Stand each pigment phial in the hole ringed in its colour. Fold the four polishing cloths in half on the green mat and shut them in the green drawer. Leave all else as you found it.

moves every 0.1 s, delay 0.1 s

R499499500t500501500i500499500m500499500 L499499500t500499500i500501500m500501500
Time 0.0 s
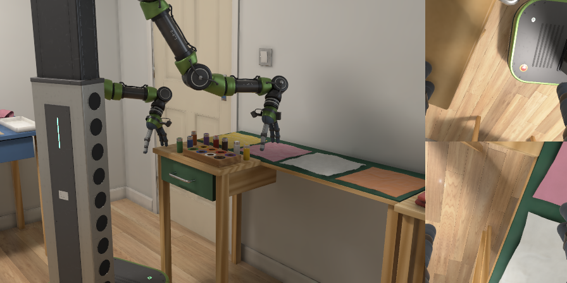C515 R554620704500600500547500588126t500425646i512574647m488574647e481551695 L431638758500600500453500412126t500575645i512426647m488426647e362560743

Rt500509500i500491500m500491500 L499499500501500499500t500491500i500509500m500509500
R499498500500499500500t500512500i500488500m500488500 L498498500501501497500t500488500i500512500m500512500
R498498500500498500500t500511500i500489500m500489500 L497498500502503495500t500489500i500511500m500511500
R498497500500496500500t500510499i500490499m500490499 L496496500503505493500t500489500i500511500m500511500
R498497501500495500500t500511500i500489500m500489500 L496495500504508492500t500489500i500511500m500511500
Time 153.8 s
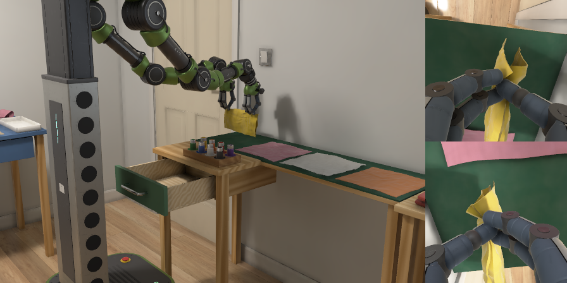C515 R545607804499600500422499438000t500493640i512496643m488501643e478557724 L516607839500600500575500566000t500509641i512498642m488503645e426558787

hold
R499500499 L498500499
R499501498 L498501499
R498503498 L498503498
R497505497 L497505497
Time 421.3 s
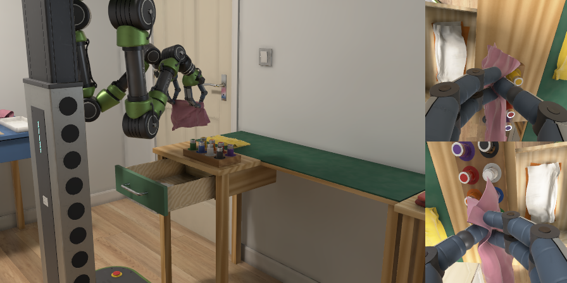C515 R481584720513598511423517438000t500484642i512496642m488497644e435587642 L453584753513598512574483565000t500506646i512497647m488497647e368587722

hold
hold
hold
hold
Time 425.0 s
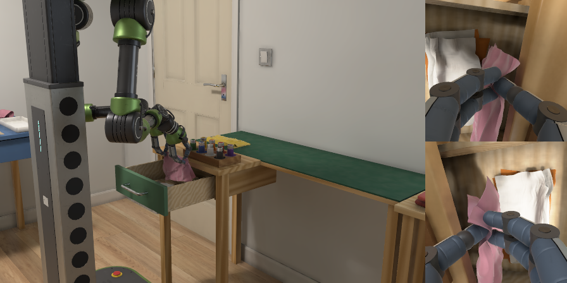C515 R464641708516598513423520440000t500484642i512496642m488497644e427582605 L442642745516598513573479565000t500506646i512497647m488497647e335584719

R499513500 L492513494
R500513500 L495513496
R501513501 L499514499
R502514502 L502514501
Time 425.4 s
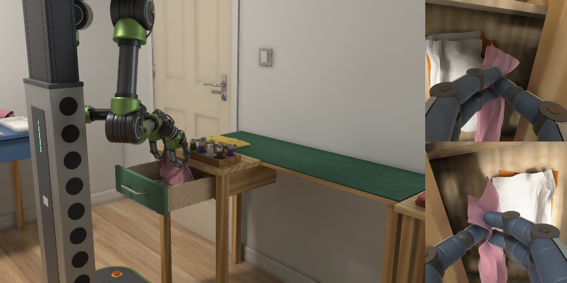C515 R464646708516598513423520440000t500484642i512496642m488497644e427583606 L440646743516598513573479565000t500506646i512497647m488497647e333583719

R502515502 L502515502
R501515501 L500515500
R499515500 L496515497
R497515498 L493515494
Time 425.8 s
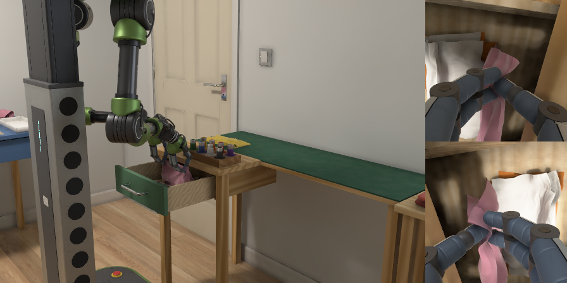C515 R465651708516598513423520440000t500484642i512496642m488497644e427583607 L441651744516598513573479565000t500506646i512497647m488497647e334584719

R495515496 L489515491
R493516494 L487515489
R491516491 L484516488
R488515489 L483515487499500501500
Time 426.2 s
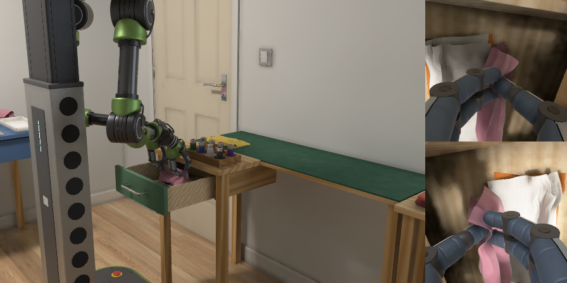C515 R464656707516598513423520440000t500484642i512496642m488497644e427583607 L438656741516598513573479565000t500506646i512497647m488497647e333583720

R486514488499500501500 L483514486
R485512488499500502500 L484513486498500502500
R485511487498500502500 L484512487498500502500
R486509488498500502500 L486509489498500502500
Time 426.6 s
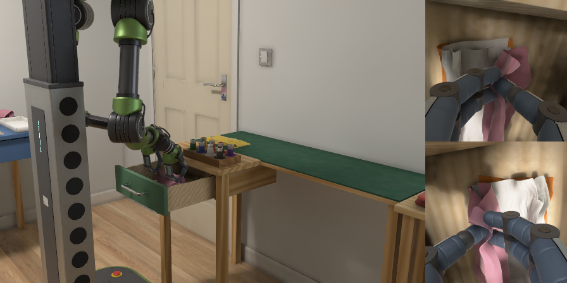C515 R460660704515598512423519439000t500484642i512496642m488497644e429582605 L433661737515598513574480565000t500506646i512497647m488497647e330582722

R487507489498500502500 L488507490498500502500
R489505491498500503500 L490505491498500502500
R490504493 L491503493498500502500
R492502495499500502500 L493502495498500502500
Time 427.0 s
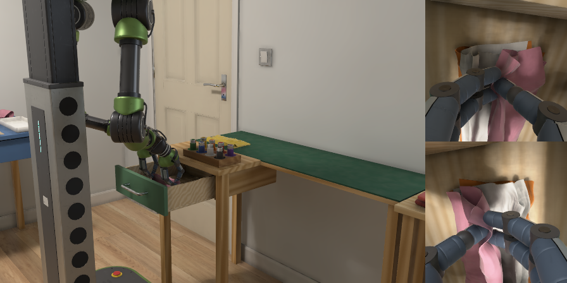C515 R456663700513599510422516439000t500484642i512496642m488497644e430582603 L429663734513599510574484565000t500506646i512497647m488497647e328581724

R494501496499500501500 L495501496
hold
hold
hold
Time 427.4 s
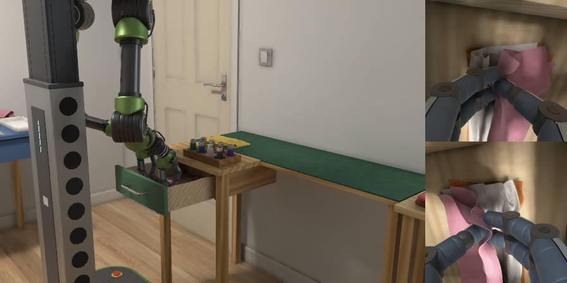C515 R453664699511599509422514439000t500484642i512496642m488497644e431581602 L427664732511599509574486565000t500506646i512497647m488497647e327581725

hold
R499501499 L499501499
R498502498 L498502498
R497504497 L497503498
R497505497m500483490 L497504497i500526485m500525485
R497505497t500516493i500495496m500492494 L497504497t500479486i500516490m500516490
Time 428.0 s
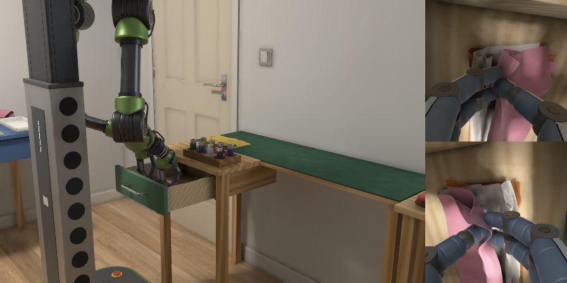C515 R453664698511599509422514439000t500484642i512496642m488497644e432581602 L426664732511599509574486565000t500506646i512497647m488497647e327581725

Rt500504500i500512502m500511501 L497504498t500500496i500497497m500497497
R498502498t500494503i500524504m500524503 Lt500515499i500484499m500483499
Rt500491504i500526504m500525503 Lt500518501i500480500m500480500
R498501499499500501500i500520503m500520503 L499500499500500501500t500518502i500481501m500481501
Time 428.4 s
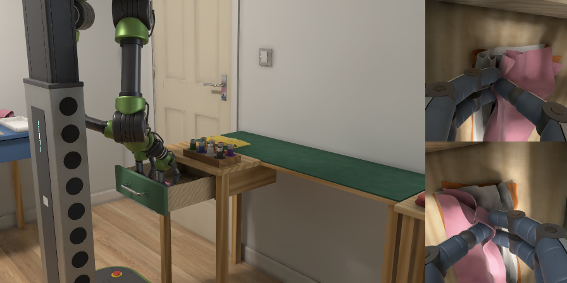C515 R452666698511599509422514439001t500486642i512505644m488505644e432581602 L426666731511599509574486565000t500508643i512493645m488493645e327581726

R498500498i500509501m500509501 L498500498499500502500t500508501i500491501m500491501
R497500498498500503500t500499500i500502500m500502500 L497499496498501503500t500502500i500498500m500498500
R496499496497500504500 L495499495497501504500t500499500m500501500
R495499496496500505500 L494499495496500505500i500501500
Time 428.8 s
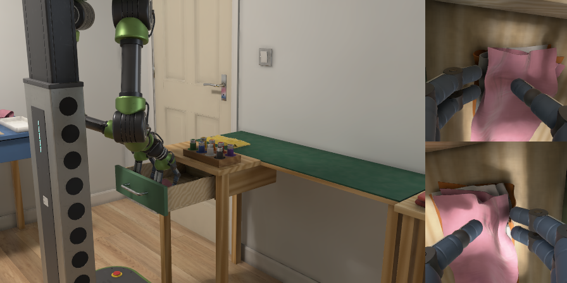C515 R452666697510599508422513439029t500477646i512523647m488523647e432581602 L425666731509599508575488565030t500524645i512477647m488477646e327581726

R494499496496500505500 L493499494496500505500
R494499496496500505500 L493499494496500505500
R494499495496500505500 L493499494496500505500
R494499495496500505500 L493500495497500504500
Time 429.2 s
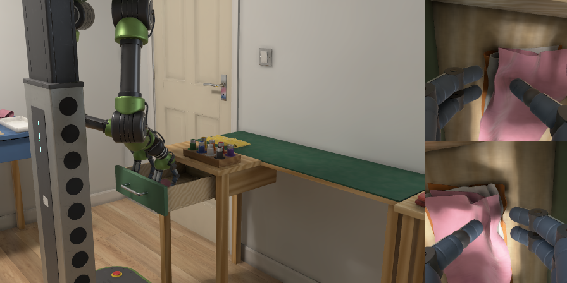C515 R450666696505600504421506438028t500477645i512522646m488522647e431581602 L423666729504600504575494566029t500523645i512478646m488477646e327581725

R494500495 L493500495497500503500
R495500496 L494500495
R496499497499500501500 L495499496
R497497498 L497497498500500501500
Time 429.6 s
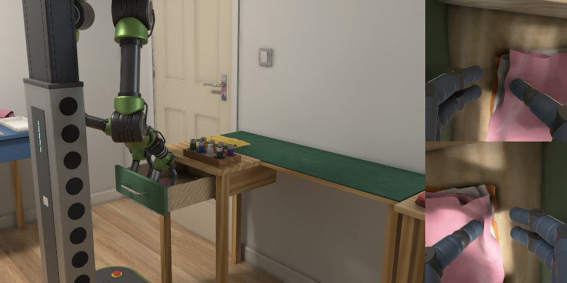C515 R448666694500600500421501438028t500477645i512522646m488522647e431581602 L421666727501600500575499566029t500523645i512478646m488478646e327581725

R499493499 L499493499
R499487499 L500487500
R500480500 L500480500
R500473500 L500473500
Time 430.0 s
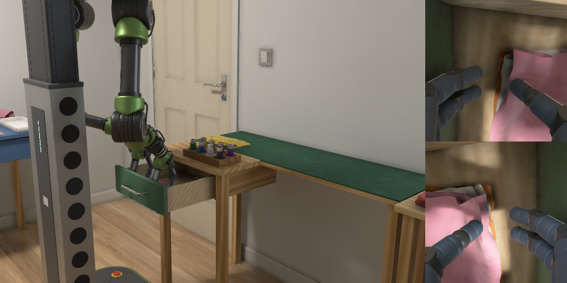C515 R447664694500600500421500438028t500477645i512522646m488522647e431581601 L420664727500600500575500566029t500523645i512478646m488478646e326581726

R500467500 L500467500
R501464501 L500464500
R502462501t500498500i500502500m500502500 L502462501t500502500i500498500m500499500
R504462503 L504462503
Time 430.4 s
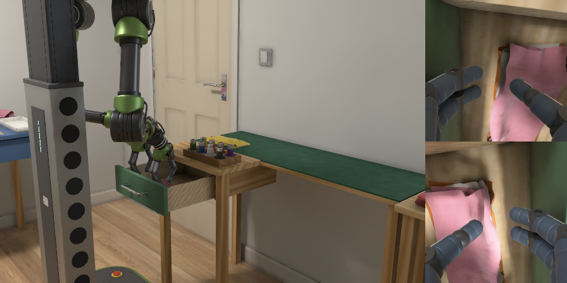C515 R448655694500600500421500438028t500477645i512522646m488522647e431580599 L420655727500600500575500566029t500523645i512478646m488478646e324580726

R505462504 L506462505
R508463507 L507463507
R510464508 L510464508
R512465510 L512465510
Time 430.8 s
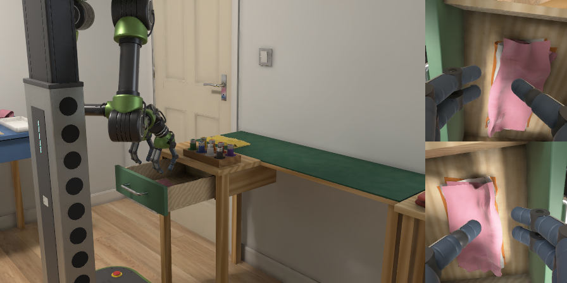C515 R449643695500600500421500438032t500475646i512524647m488524647e430580599 L422643728500600500575500566032t500525645i512476647m488477646e323579725

R514467512 L515467512
R516468514 L516468514
R518470515 L518470515
R519471515 L519470515
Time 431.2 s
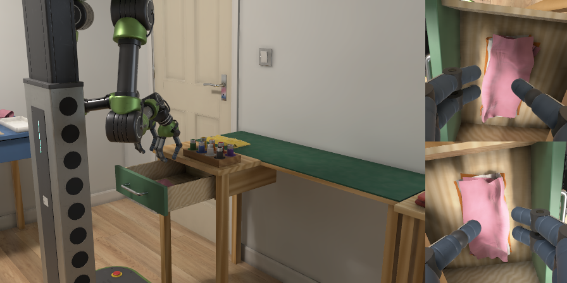C515 R453632699500600500421500438032t500475646i512524647m488524647e428581603 L426632732500600500575500566032t500525645i512476647m488477646e327581722

R519472515 L519472515
R518474514 L518474514
R516477513 L515478513
R512482510 L511483510
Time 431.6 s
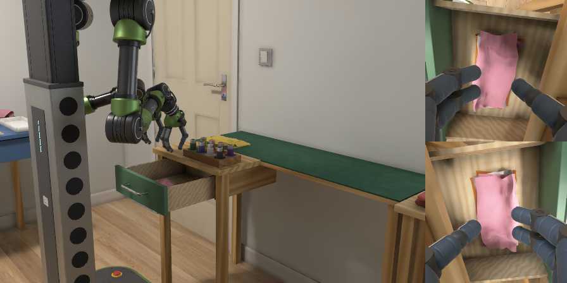C515 R459623703500600500421500438032t500475646i512524647m488524647e426584610 L432623736500600500575500566032t500525645i512476647m488477646e335584719

R508488507 L508488507
R504493504
L502496501
L500498500
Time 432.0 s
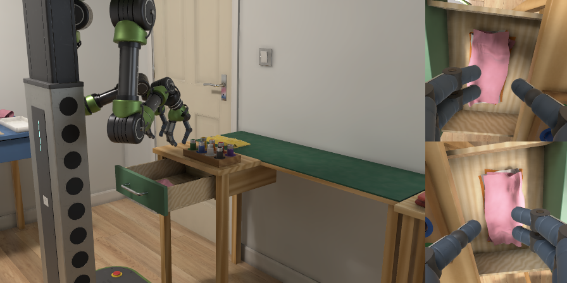C515 R462619706500600500421500438032t500475646i512524647m488524647e426585615 L435619739500600500575500566032t500525645i512476647m488477646e339585719

hold
hold
hold
R501498501 L501498502
R502496504 L502496504
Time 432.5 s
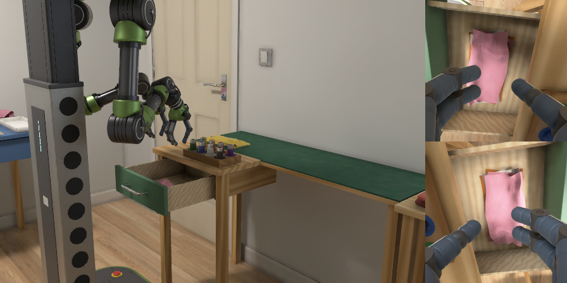C515 R463618707500600500421500438032t500475646i512524647m488524647e427585616 L435618739500600500575500566032t500525645i512476647m488477646e340585719

R505492510 L505493510
R508489515 L509489515
R514486523 L514486523500499500500
R518485529 L518485529
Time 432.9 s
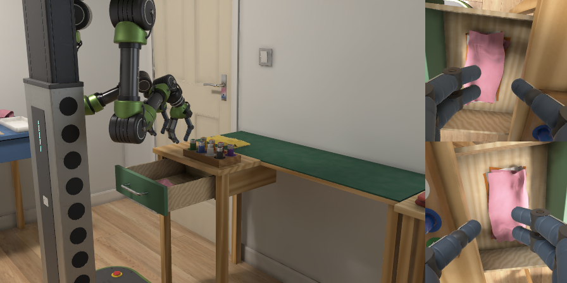C515 R465616710500600500421500438032t500475646i512524647m488524647e427586619 L437616743500600500575500566032t500525645i512476647m488477646e342586718

R523485535 L523486535500498500500
R526487539 L526488539
R529490541 L529491541
R531494542 L531494542500499499500
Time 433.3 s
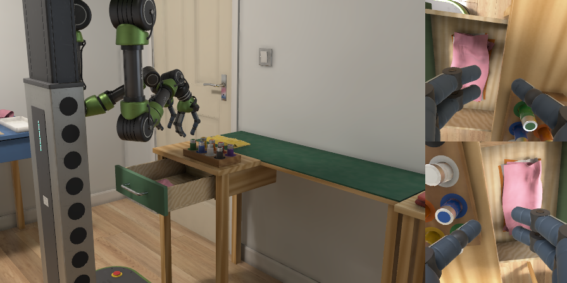C515 R472612721500600500421499438032t500475646i512524647m488524647e431588632 L445612754499600500574501567032t500525645i512476647m488477646e353587719

R532497542 L531496543501499499500
R532498542 L531498543501498499500
R533498542501500499500 L531498543
R533498543 L532499542
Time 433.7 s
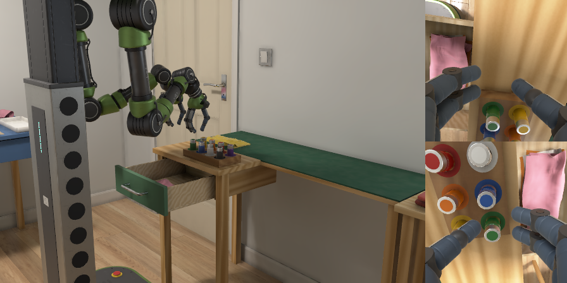C515 R482611734500600499421499438032t500475646i512524647m488524647e437587648 L455611767500600500573500568032t500525645i512476647m488477646e367588723

R533499542 L532499542500498500500
R532499542 L532499543
R532499542 L531499543
R532499542 L531499543501499499500
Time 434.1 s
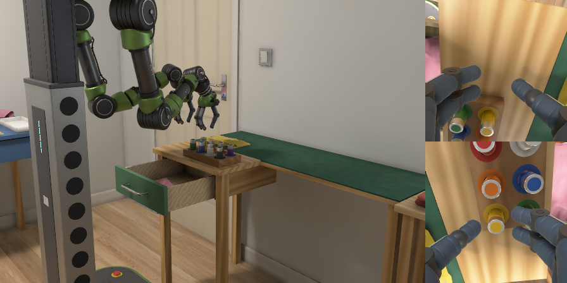C515 R492611748500600500421500438032t500475646i512524647m488524647e444584661 L465611781499600500572501569032t500525645i512476647m488477646e379586730

R532500542 L531500542501498499500
R532502542 L532501542
R532506541 L531506541
R532512539 L531511540500499499500
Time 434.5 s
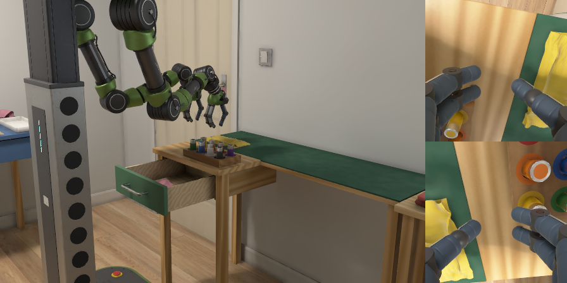C515 R503612762500600500421500438032t500475646i512524647m488524647e451578674 L475612795500600500571500570032t500525645i512476647m488477646e390581738

R531519536 L529519536500498499500
R528526532 L527525533
R524530527 L524530528
R521532523 L520532523501499499500
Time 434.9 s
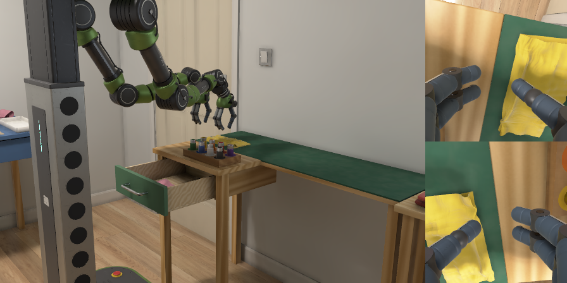C515 R513618773500600499421500438032t500475646i512524647m488524647e458570685 L485618806500600499570500572032t500525645i512476647m488477646e400576746

R517530518 L516530518
R514526513 L512526514501499499500
R509519509 L509519509
R506513505501499499500 L506513506
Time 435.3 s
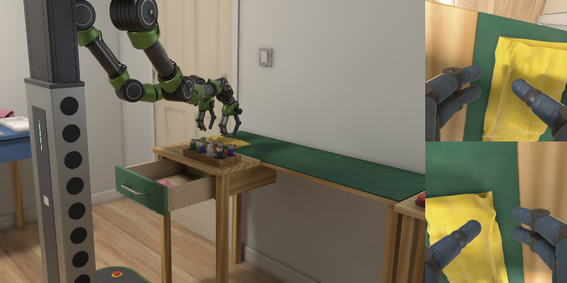C515 R518628780500600500421500438032t500475646i512524647m488524647e463563692 L490627813500600500569500572032t500525645i512476647m488477646e405572751

hold
R501502501
R500499500501500500500
hold
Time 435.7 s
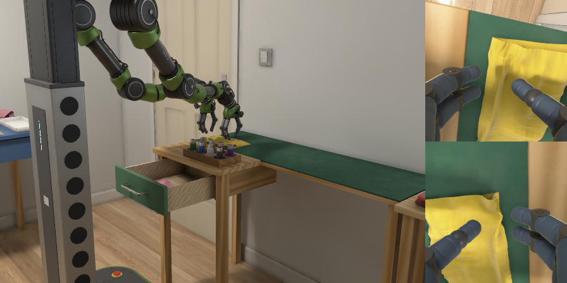C515 R519630781501600500422501438032t500475646i512524647m488524647e464560694 L491630814501600500569499572032t500525645i512476647m488477646e407570752

hold
hold
R499502499t500505500i500495500m500495500 L499502499
R499505500 L499505500
R498509500t500502500i500498500m500498500 L498509500
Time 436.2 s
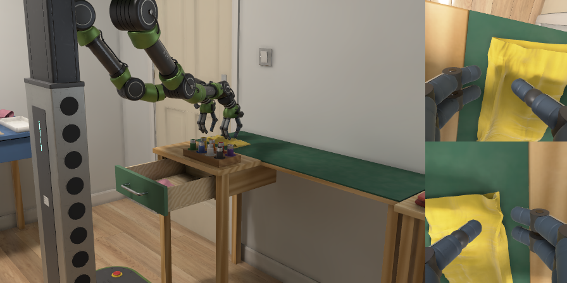C515 R519630781500600501422501438028t500477646i512523647m488523647e464560694 L491630814501600500569499572032t500525645i512476647m488477646e407570752

R497511501t500507498i500494499m500494499 L497511501500499500500
R497513501t500501500i500499500m500499500 L496513501
R497514502t500507498i500495499m500495499 L496514501
R497515502t500498501i500501500m500501500 L496514502
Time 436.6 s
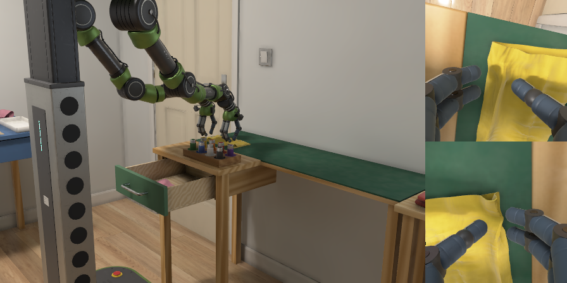C515 R519634782500600501422501438019t500482645i512518646m488518646e464559696 L490634815501600500568499573032t500525645i512476647m488477646e407570752

R497514502500501499500 L496515501
R497512501 L497512501
R498509500 L498510500
R499505500 L499505500501500500500
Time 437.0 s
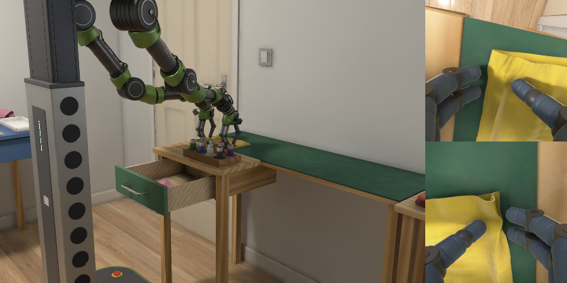C515 R518639783501600501421501438021t500481645i512519646m488519646e465556698 L489639815501600500568499573032t500525645i512476647m488477646e407570753

hold
R499500498 L499500499
hold
hold
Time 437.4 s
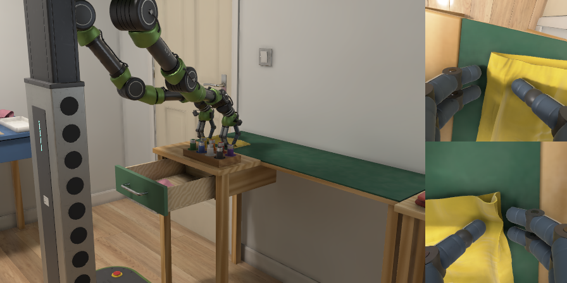C515 R518640783501600501421501439022t500480646i512519646m488519646e466554700 L489640815501600501568499573032t500525645i512476647m488477646e407570753

hold
hold
hold
hold
R499498498
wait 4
R499501498 L499500499
R499503498 L499502499
